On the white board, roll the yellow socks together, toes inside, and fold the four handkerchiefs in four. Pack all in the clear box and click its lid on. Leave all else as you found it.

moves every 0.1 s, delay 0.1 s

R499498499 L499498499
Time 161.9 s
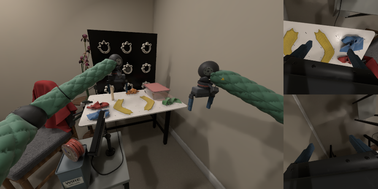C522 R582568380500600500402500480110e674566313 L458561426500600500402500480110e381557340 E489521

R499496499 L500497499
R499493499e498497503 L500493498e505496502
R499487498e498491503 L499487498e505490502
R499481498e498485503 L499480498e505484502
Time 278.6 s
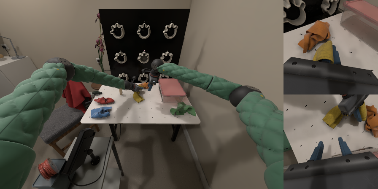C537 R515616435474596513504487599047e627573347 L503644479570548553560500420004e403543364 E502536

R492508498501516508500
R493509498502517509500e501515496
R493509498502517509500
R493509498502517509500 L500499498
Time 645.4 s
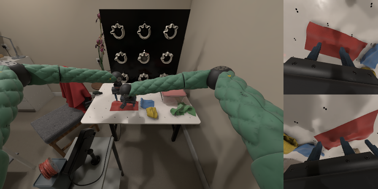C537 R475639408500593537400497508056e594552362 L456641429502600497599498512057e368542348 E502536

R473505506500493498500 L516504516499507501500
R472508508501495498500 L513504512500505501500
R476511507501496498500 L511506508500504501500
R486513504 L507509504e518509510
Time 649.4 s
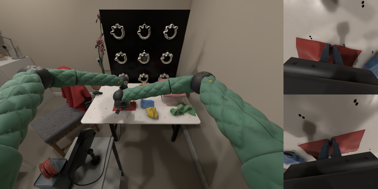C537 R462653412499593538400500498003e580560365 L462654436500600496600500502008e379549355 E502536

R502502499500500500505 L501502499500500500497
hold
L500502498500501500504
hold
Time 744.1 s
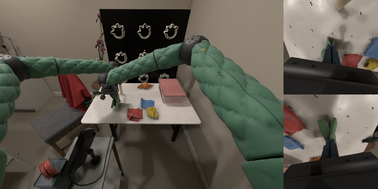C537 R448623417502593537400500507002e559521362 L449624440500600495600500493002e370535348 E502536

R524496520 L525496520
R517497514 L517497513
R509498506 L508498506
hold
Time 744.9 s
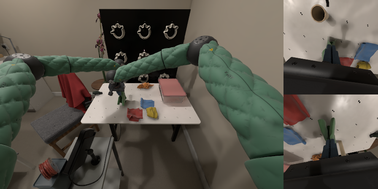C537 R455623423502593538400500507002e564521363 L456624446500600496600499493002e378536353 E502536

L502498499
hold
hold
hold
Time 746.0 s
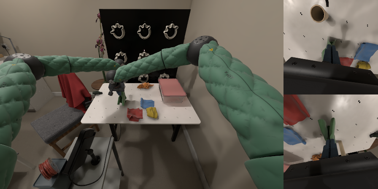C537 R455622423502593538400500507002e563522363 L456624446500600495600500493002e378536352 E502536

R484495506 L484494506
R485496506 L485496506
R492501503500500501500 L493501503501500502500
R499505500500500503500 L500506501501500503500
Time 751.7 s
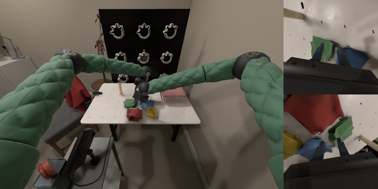C537 R493636414476589538411464528037e615534354 L490630450472596510596529494046e415533366 E502536

R517491492493516501500 L497479523508502493500
R517493493492517501500 L497490527509502493500
R518495493492518501503 L498499530510503492500
R519495494492517501500 L498508533510503492500
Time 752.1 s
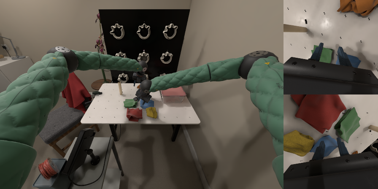C537 R500634411483593533421467552037e619533352 L489625462482596522598520493046e411533365 E502536

R521495493492518501500 L499512536510503492500
R521495494492518501500e506500497 L500514538510503492500
R521496494492518501500e504501498 L501514537510503492500
R518495494492517500500e505503498 L500514534510503492500
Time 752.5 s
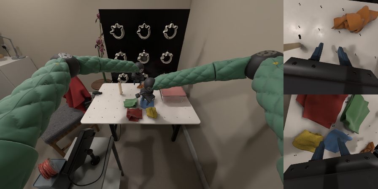C537 R509632409489596526438473574040e624531349 L489631477494593535599510491046e411541366 E502536

R516497494492517500500e504507499 L500512529511503493500
R512498495492518501500e500507501 L501509523511503492500
R508498496493517501500e499508502 L502505515510502493500
R503498497496511501500e497508503 L501502507506501495500
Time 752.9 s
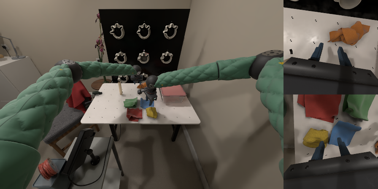C537 R514632407493598517458481589040e626532348 L489635487504588548599501488046e410547366 E502536

R500498498498504500500
hold
hold
L499500505500504500500
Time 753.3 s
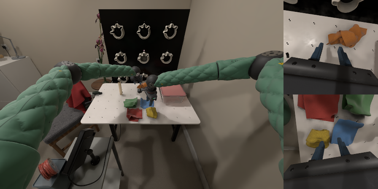C537 R515632407493599516461483591040e626532348 L489636488506587549599500488046e409548366 E502536

L499503513499507500497
L499507521499508500500
L500509525499508500497
L500510523499508501500
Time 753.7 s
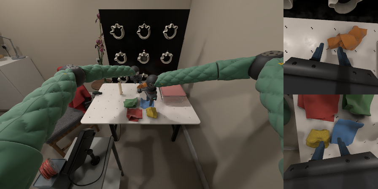C537 R515632407493599516461483591040e626532348 L489638496511588547597499478041e415555367 E502536

L500512517499507501500
L499515507500505500500
L499518501
L498519498
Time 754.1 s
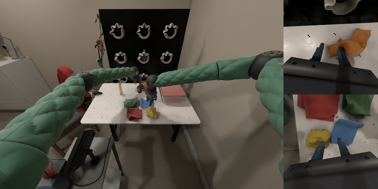C537 R515632407493599516461483591040e626532348 L489645501514588545595499470041e422562367 E502536

L500518498
L500513498
R500499499 L500509498
L500504498
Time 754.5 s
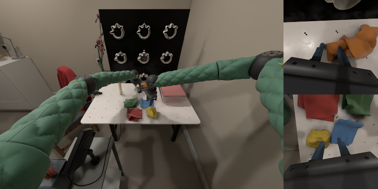C537 R515632407493599516461483591040e626532348 L489652501514588545596499470042e424567367 E502536

L500501498
hold
hold
hold
L500500499500500501494
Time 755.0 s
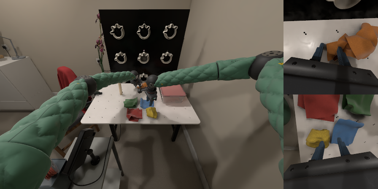C537 R515632407493599516461483591040e626532349 L489653501515588545596499471041e424567368 E502536

hold
L500501498
hold
hold
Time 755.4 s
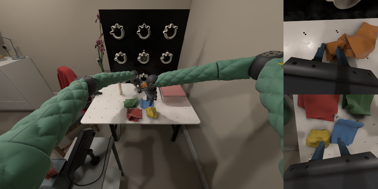C537 R515632407493599516461483591040e626532349 L489653501515588545596499471036e424567368 E502536

L499501498500500500495
hold
L498500498500500501494
hold
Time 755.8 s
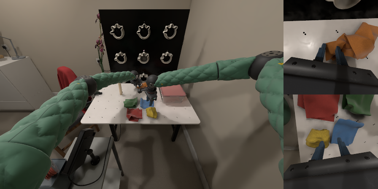C537 R515632407493599516461483591040e626532349 L489653501515588545596499471025e424567368 E502536

hold
hold
L499501498500500501494
hold
hold
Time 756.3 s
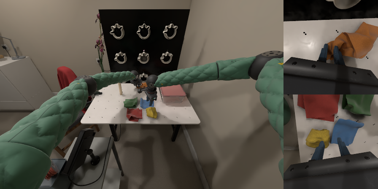C537 R515632407493599516461483591040e626532349 L489653501514588545596499471019e424567368 E502536

hold
L499501499500500500495
hold
hold
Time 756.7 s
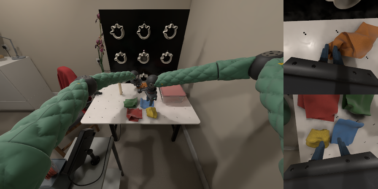C537 R515632407493599516461483591040e626532349 L489653502515588545596499471014e424567368 E502536

hold
L499501498500500501495
hold
hold
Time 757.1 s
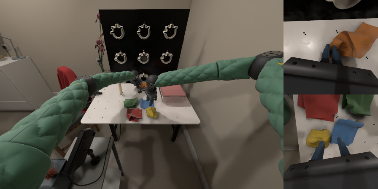C537 R515632407493599516461483591040e626532349 L489653502514588545596499471009e424567368 E502536

hold
L499501498500500500497
hold
L499501498500500501504
hold
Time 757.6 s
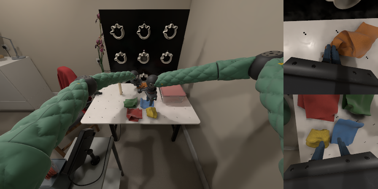C537 R515632407493599516461483591040e626532349 L489653502515588545596499471004e424567368 E502536

L499501498500500500497
L499501498500500500497
hold
hold
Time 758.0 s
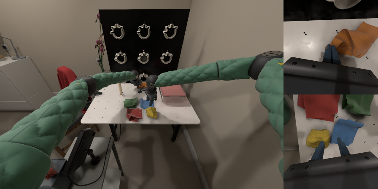C537 R515632407493599516461483591040e626532349 L489653501514588545596499471002e424567368 E502536

L500500498
L500499498
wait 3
L500493498
L501486497501501500500
L503474496
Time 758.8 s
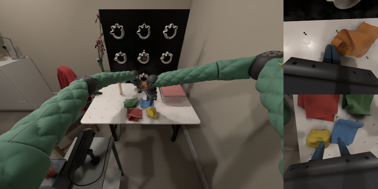C537 R515632407493599516461483591040e626532348 L489651501514588545596500470002e423566367 E502536

L504465494502501500500
L505457493e503481501
L505453493502501500500e503479502
L506452493e504481501
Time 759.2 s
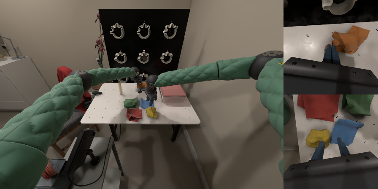C537 R515632407493599516461483591040e626532348 L491638499515587547595501469002e418554367 E502536

L505456492501502501500e504488502
L504458493500502501500e506489501
L503459493500502501500
L503459492499502501500
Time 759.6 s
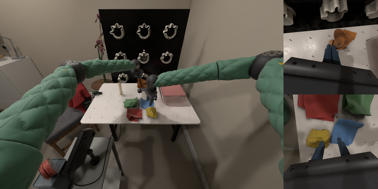C537 R515631407493599516461483591040e626532348 L493620497515587548594502467002e414544367 E502536

L503458490499502501500
L503457490499502502500
L503457490500502502500
L503458490500502501500
